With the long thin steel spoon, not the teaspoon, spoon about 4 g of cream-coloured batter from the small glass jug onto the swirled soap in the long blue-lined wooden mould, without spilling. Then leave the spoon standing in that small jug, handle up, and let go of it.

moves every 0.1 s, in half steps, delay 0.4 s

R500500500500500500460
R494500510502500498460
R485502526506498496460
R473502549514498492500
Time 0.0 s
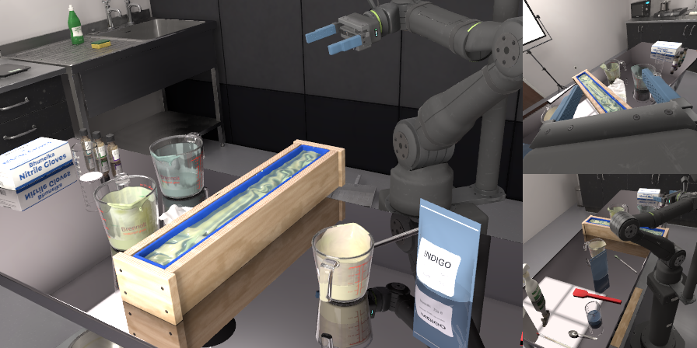C526 R527574567408519466464497593110

R460504573520496489460
R445510588528492487460
R429522596536490485466
R417534588542484483500
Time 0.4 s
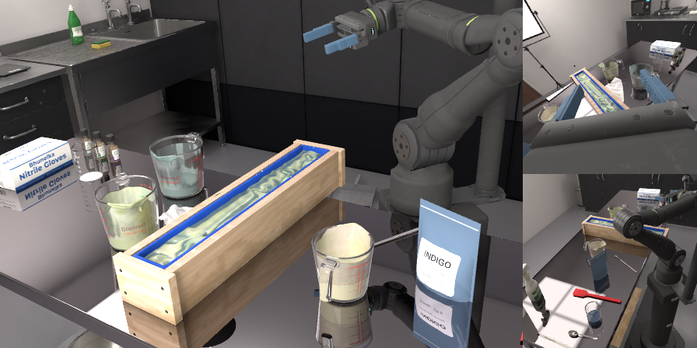C526 R525574571409522465463494593093

R408546577550476483500
R404554557556468486500
R407556533556464488500
R410556511556460492500
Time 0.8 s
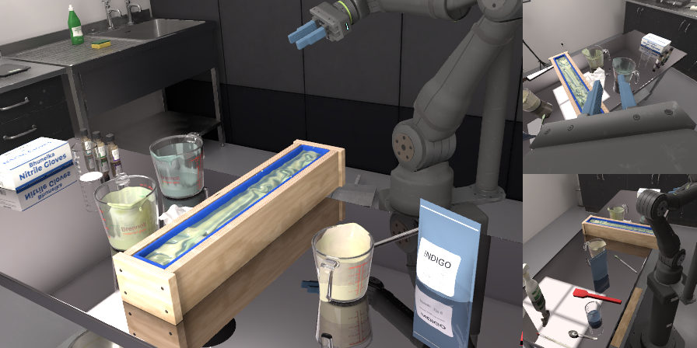C526 R512577590414539466456478587030

R412554491558456494500
R423550472556454498500
R433546460552452499500
R441542448550450501500
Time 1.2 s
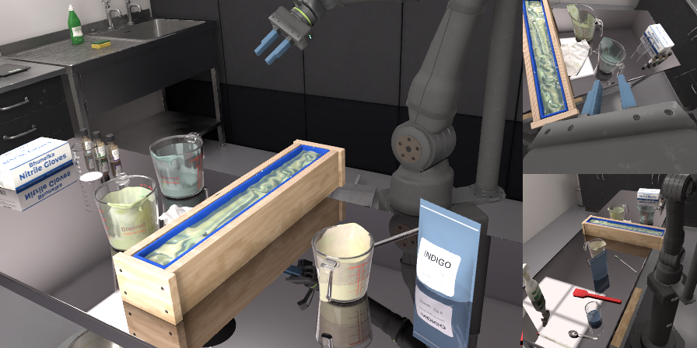C526 R491589600428561467433453558030

R450538439548448501500
R458536427548446501500
R466532421546442503500
R476530417542442505500
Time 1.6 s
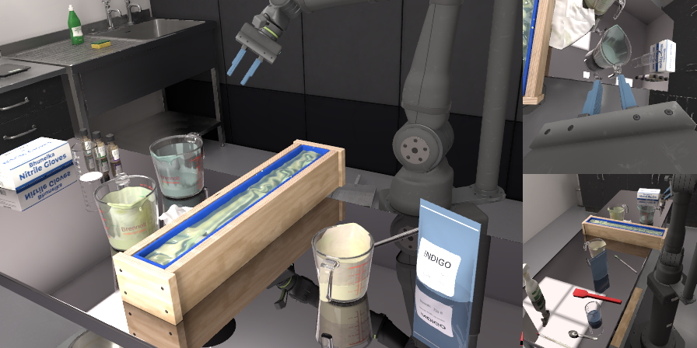C526 R475600594441575472420441509030

R484530414542442505500
R497528412540442505500
R505526410538442505500
R513526408538440505500
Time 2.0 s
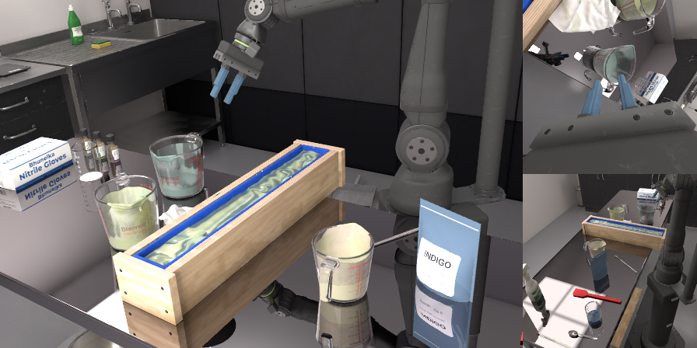C526 R466608578450584477429445456030

R519524408538440505500
R528524413536440503500
R536524413536438503500
R544524415534436505500
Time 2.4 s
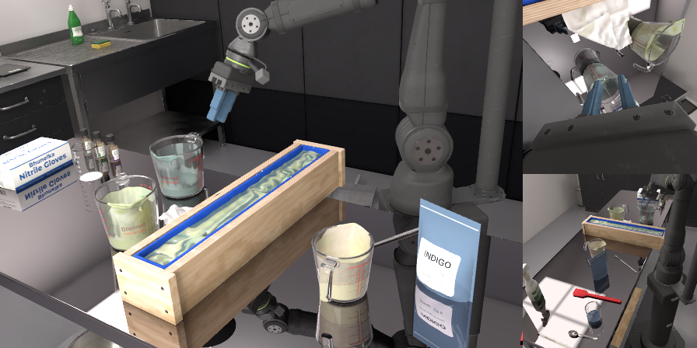C526 R466614559456588483459463416030

R550524419534438505500
R556524428534438503500
R562526430534438503500
R566526438532438503500
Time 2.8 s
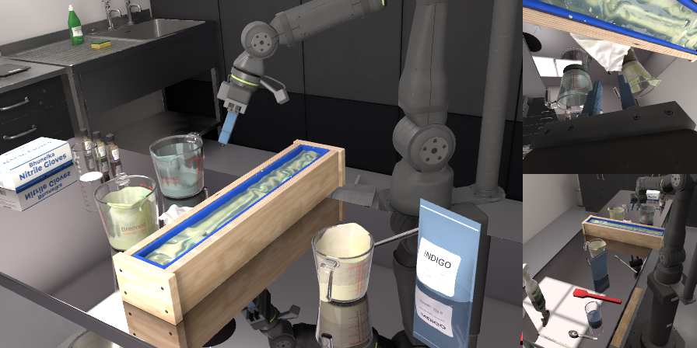C526 R472619539460591489504489401030

R568526442532438503500
R574526448532436505500
R577526454534436505500
R577526460534438505500
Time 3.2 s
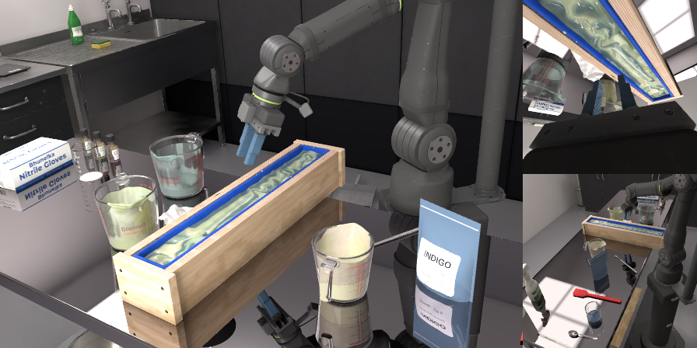C526 R485625524461592494548515414030

R577526464534436505500
R577526472532438505500
R579526478534438505500
R574526484532438505500
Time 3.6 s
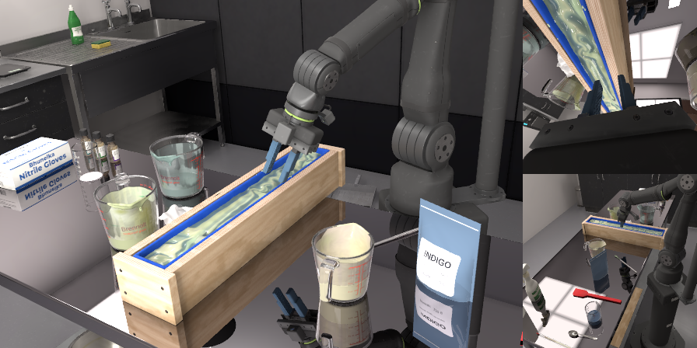C526 R501630513459591498580535452030

R572526488532438507500
R574526490534436509500
R570524494534438509500
R568524498532438509500
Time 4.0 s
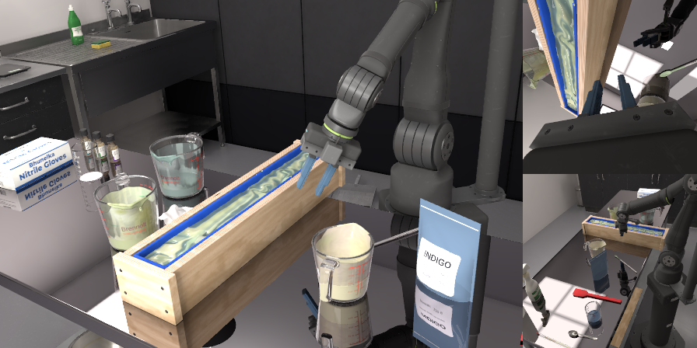C526 R518636507455589501589545503030

R564524500530438511500
R562522502530436511500
R560522502530438513500
R560522504530438515500
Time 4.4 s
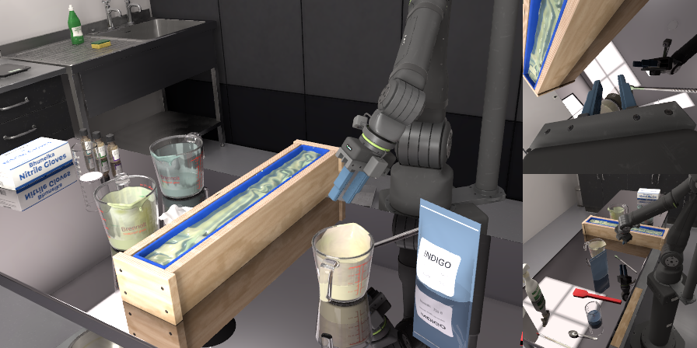C526 R533641506448585500572544554030

R556522502530436515500
R554520502528436515500
R554520502526438515500
R552518503524440515500
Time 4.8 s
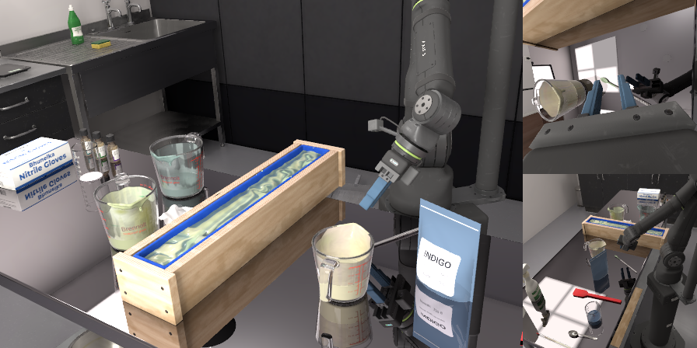C526 R547646506441580493533532589030

R548516501522444515500
R536514501516456512500
R526510499512470508500
R514506500506484502500
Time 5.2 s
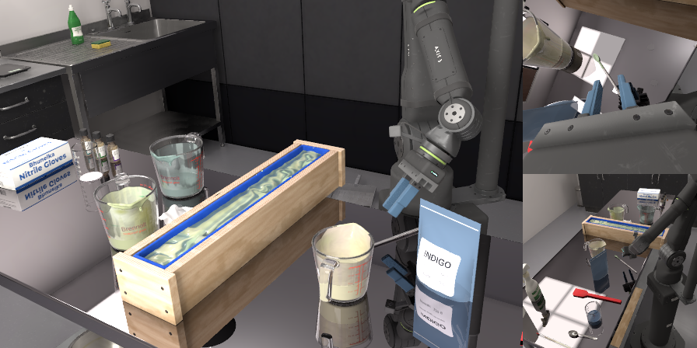C526 R559650507438575480484513598030

R506502500502494500500
hold
hold
R500502500
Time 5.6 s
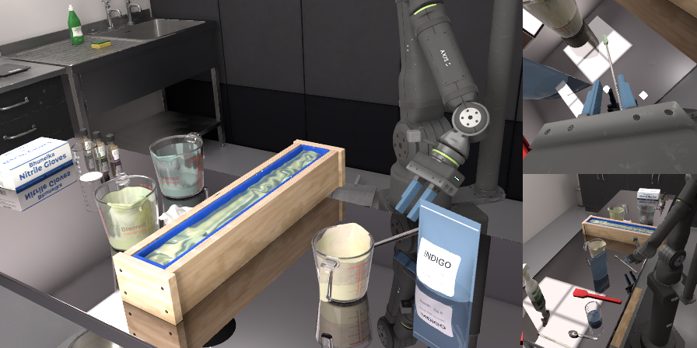C526 R566653507439573470456500590030

R504516506
R510532512
R512542514
R510546514
R506538510
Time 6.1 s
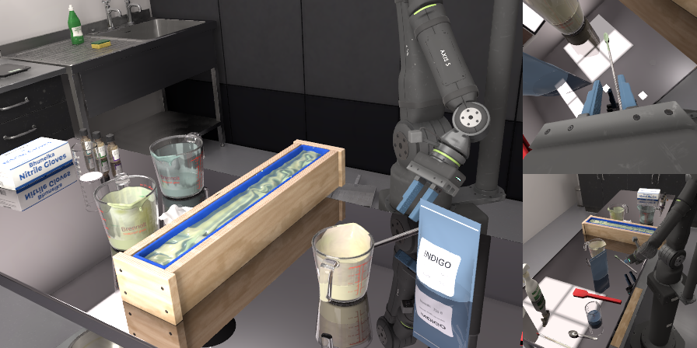C526 R566653507439573469455500589030

R504526504
R500514500
R500506500
hold
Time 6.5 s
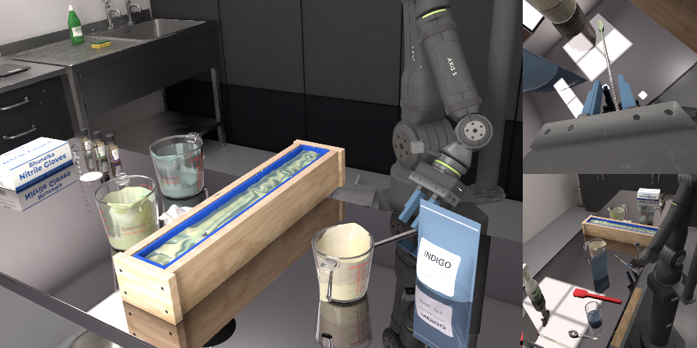C526 R568661510439573469455500589030

hold
R500504500500500498470
R500502500
hold
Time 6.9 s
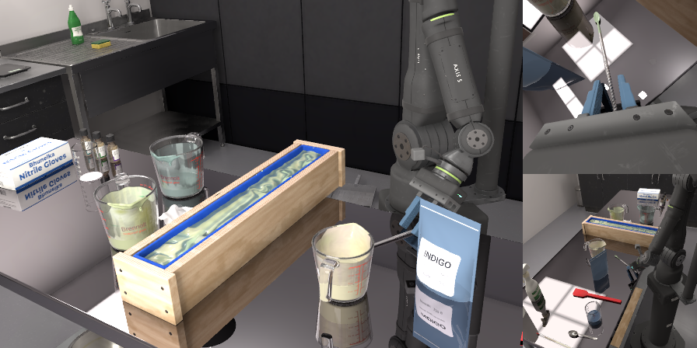C526 R569664510439573469455500589030

hold
R500502496
hold
hold
hold
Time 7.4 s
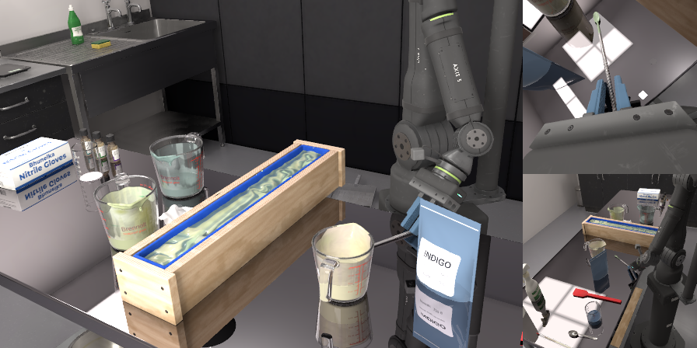C526 R569664511439573469455500589007

R498486496
R496466492500502500500
R494446488500506500500
R495434482500508500500
R491418476500512500500
R489404468500516500500
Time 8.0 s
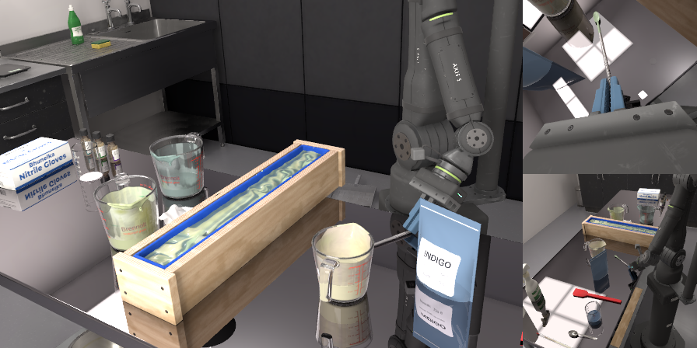C526 R569663510439573469455500589006

R485396460500524500500
R481394449500530500500
R480404439502536500500
R476414427502544500500
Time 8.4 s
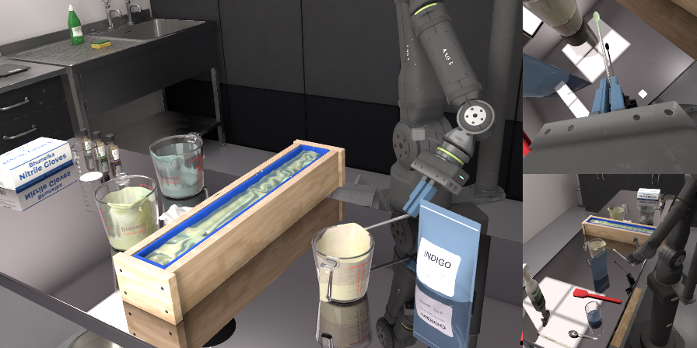C526 R567649506438574473460500592006

R472430415500552498500
R471448407498556494500
R471470397498558492500
R471492397498558492500
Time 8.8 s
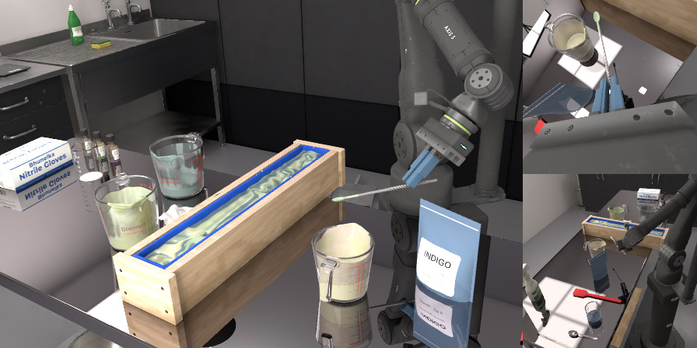C526 R564627496435575487481500598006

R473512395496558490500
R473526397494556490500
R475534401492550490500
R480536415492542492500
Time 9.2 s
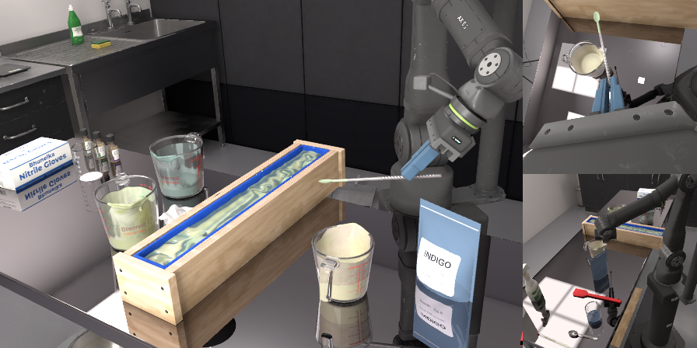C526 R558615476439578514522500598006

R486528440492532494500
R491518462494520496500
R495508482496510498500
R498504494
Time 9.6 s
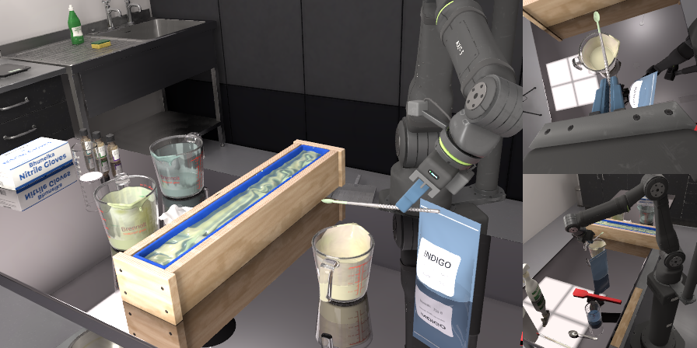C526 R552619454455583534559500580006

hold
hold
R498492502492498492500
R496482504484500484500
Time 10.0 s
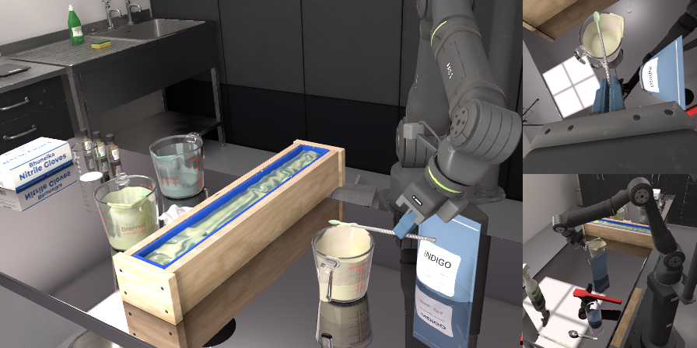C526 R550624444464586537572500569006

R490470508473500473500
R484468512463500465500
R475472521455500459500
R473488523455500459500
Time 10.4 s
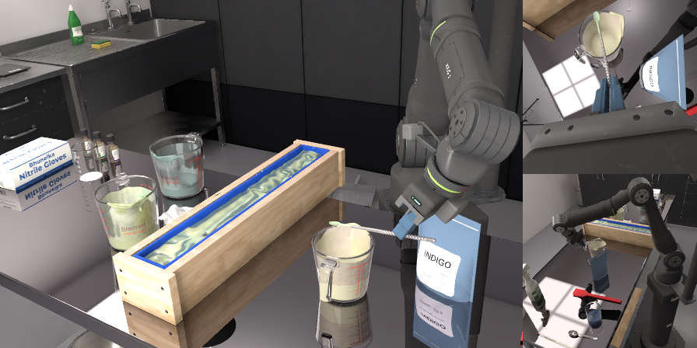C526 R550624444466587535572500569006

R469516529459500463500
R471546529467500467500
R479560521482500483500
R488562512496500498500
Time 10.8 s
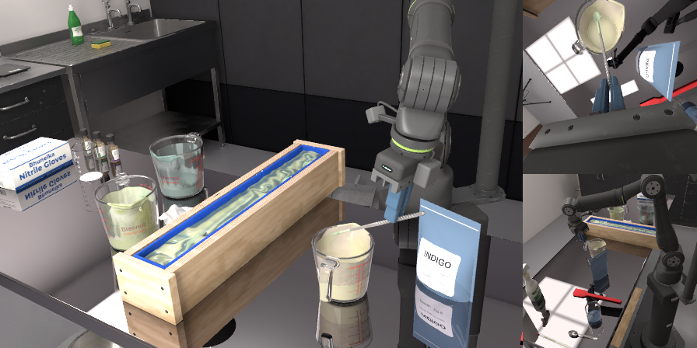C526 R546618447489599511572500569006

R494550506
R496532506504500502500
R498514506
hold
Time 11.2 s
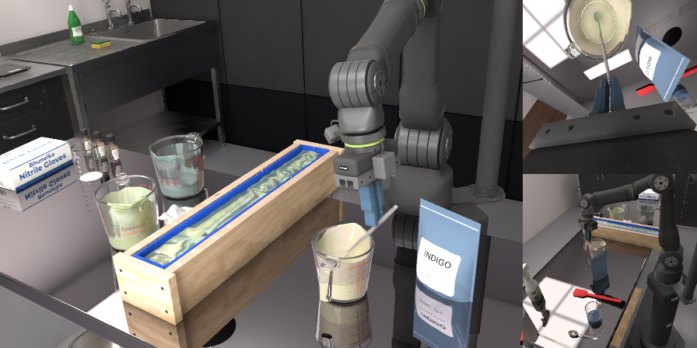C526 R541626453512599488572500569006

R500500500
hold
hold
R500500500500500500518
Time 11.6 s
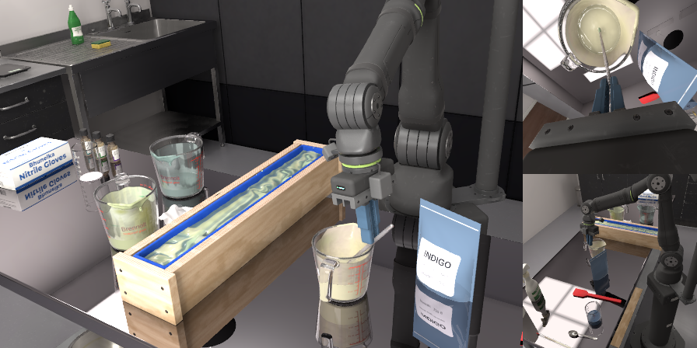C526 R540633454510599489572500569006

hold
hold
hold
hold
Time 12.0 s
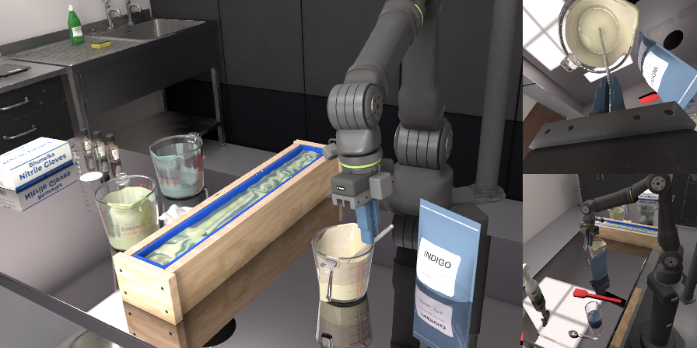C526 R540633454510599489572500569006

hold
hold
hold
R504508496504500506500
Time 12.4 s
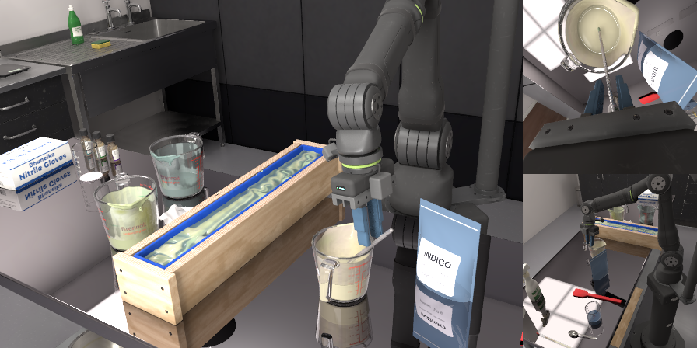C526 R540633454510599490572500569024

R506514492510500510500
R508512490512500512500
R506508492512500510500
hold
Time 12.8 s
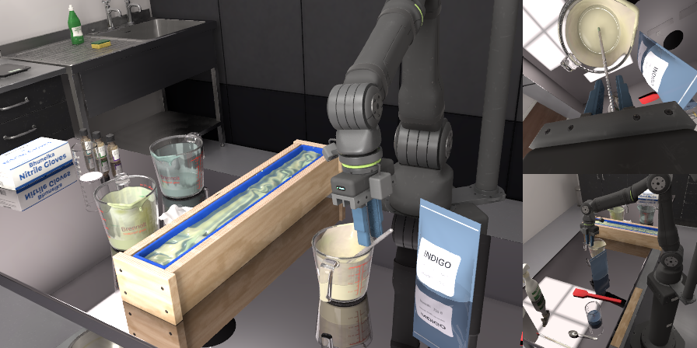C526 R540633454510599489572500569024

R500502498502500502500
hold
hold
R500500500500500500476
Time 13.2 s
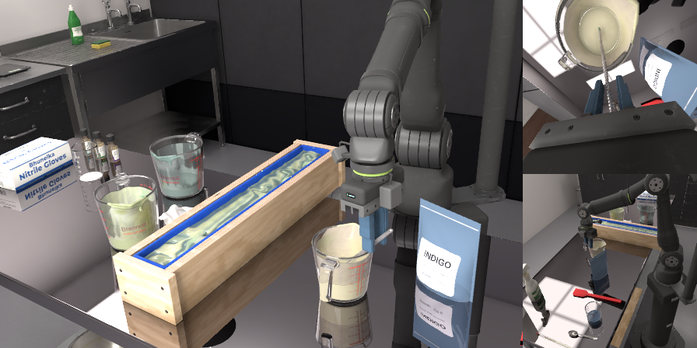C526 R541636452503600497572500569024

hold
hold
hold
hold
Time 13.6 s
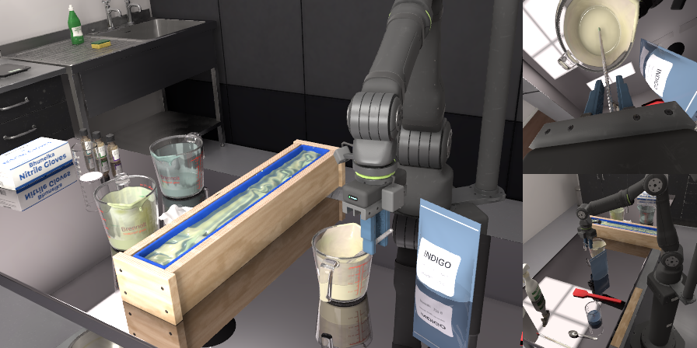C526 R541636452502600498572500569024

hold
hold
hold
R500492500494500494500
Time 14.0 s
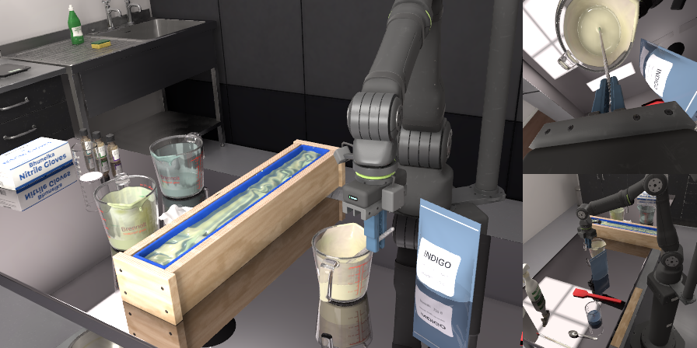C526 R541636452502600498572500569006

R500482500486500488500
R500474500479500481500
R502470500477500477500
R500476502479500479500
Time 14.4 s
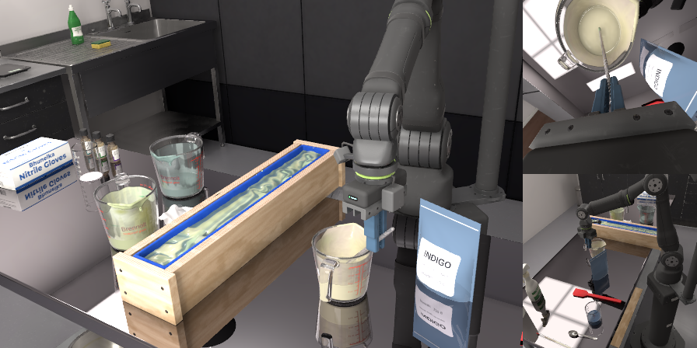C526 R541636452502600498572500569006

R498484502484500484500
R498492500492500492500
R502500498504500502500
R512516490531500529500
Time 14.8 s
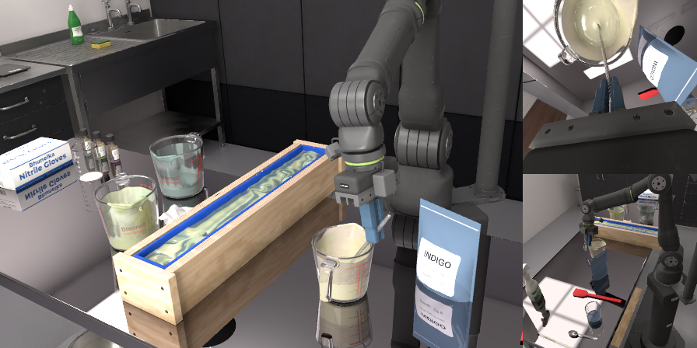C526 R541631452514598485572500569006

R521526481558500556500
R529530467576498572500
R531528463580500578500
R527532469582500580500
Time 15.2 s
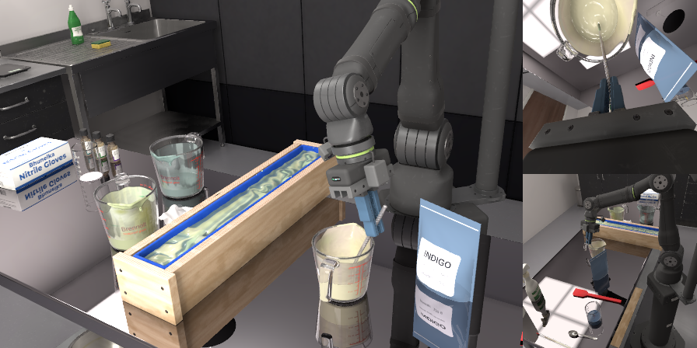C526 R541629452520596479572500569006

R519528481576500576500
R514502486549500547500
R512470490
R504470496
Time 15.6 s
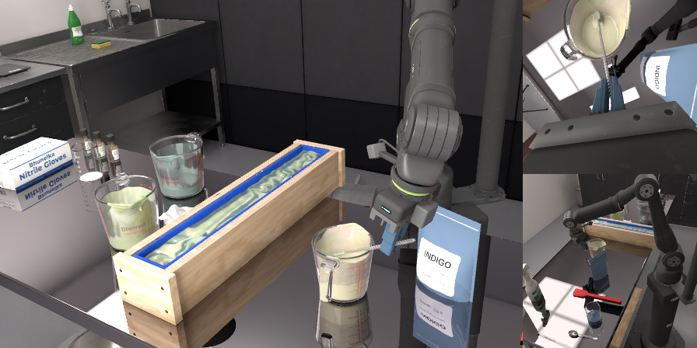C526 R547635446474592528572499569006

R502490496
hold
hold
hold
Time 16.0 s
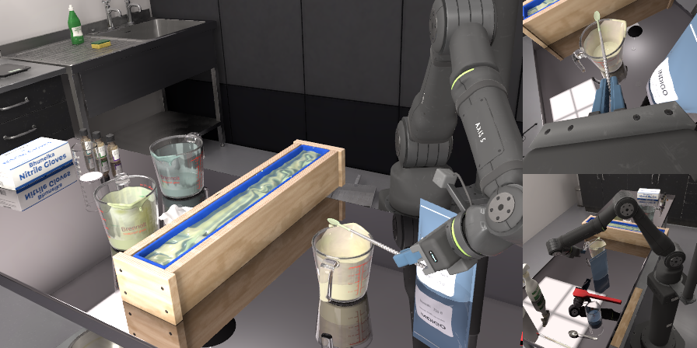C526 R550635443447563557572500569006

hold
hold
hold
hold
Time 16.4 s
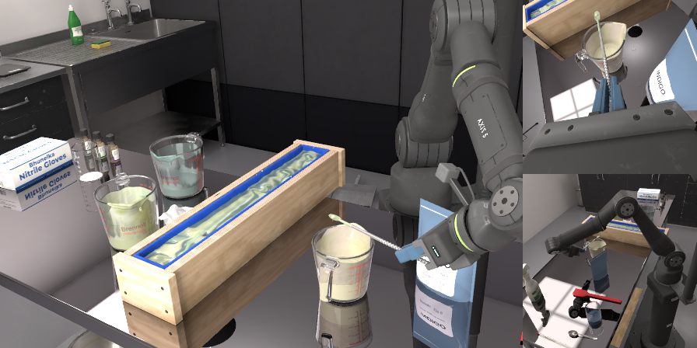C526 R550634443446563557572500569006

hold
hold
hold
hold
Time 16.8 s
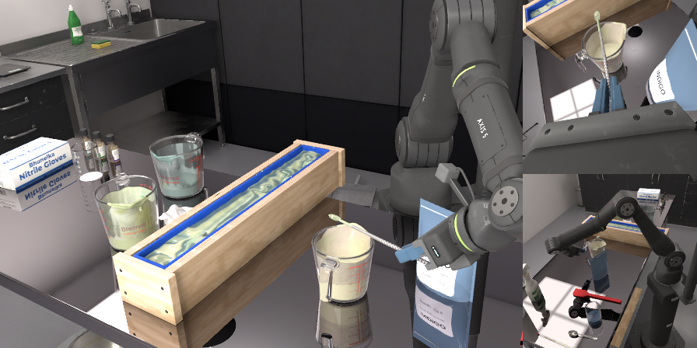C526 R550634443447563557572500569006

hold
hold
hold
hold
